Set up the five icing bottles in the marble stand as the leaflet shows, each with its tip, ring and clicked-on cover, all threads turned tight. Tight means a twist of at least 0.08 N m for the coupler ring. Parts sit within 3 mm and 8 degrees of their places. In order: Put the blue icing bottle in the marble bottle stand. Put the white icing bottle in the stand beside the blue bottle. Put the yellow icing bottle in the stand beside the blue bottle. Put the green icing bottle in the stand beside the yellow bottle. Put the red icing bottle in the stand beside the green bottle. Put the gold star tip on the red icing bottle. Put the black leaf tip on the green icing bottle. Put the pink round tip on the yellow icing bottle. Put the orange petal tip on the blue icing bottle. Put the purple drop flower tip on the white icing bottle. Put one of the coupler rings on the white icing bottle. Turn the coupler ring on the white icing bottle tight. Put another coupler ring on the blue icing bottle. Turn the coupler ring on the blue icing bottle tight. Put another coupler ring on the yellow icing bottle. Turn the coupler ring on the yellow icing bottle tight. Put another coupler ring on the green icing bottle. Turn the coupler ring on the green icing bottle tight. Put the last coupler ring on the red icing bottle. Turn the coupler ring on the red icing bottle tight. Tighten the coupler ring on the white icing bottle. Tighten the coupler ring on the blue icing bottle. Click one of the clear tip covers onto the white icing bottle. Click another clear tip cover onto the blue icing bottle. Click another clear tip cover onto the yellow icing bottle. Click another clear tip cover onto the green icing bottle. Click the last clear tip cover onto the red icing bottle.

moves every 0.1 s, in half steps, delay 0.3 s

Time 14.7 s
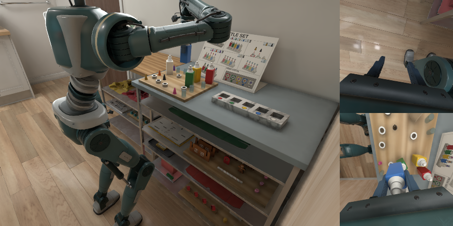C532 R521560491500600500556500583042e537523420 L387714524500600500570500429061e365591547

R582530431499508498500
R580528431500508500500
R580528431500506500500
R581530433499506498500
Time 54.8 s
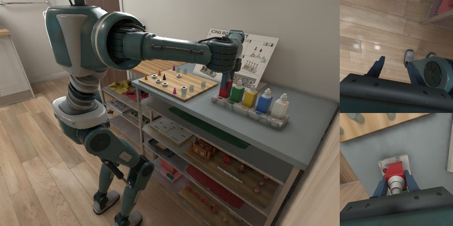C532 R566592460500600500573500568042e535537392 L387713524500600500570500429061e365590547

R500502500
hold
hold
hold
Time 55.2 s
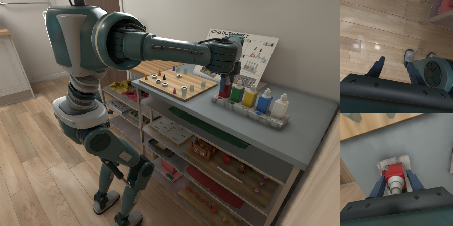C532 R566595460500600500573500568056e535538392 L387713524500600500570500429061e365590547

R500484500
R500464500
R495450504
R485450509500502500496
R460462523
R434480538500502500492
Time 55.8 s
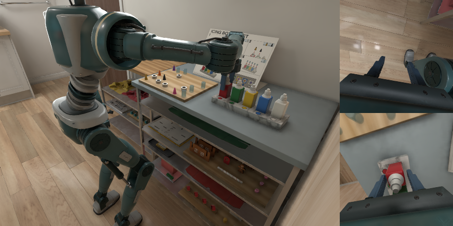C532 R566591460500600500573500568056e535537392 L387714524500600500570500429061e365590547

R416494551
R408504554500504500495
R406510555e510496540
R406510553501502502495e509496547
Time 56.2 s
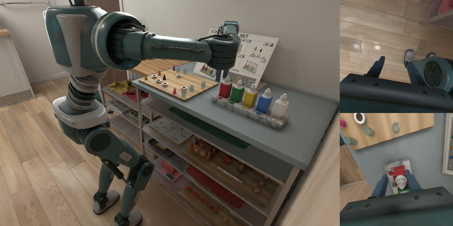C532 R557583465500600501574500567047e535535393 L387714524500600500570500429061e365590547

R408510554501502502500
R406512555498504501495
R406510555
R407510552501502502496
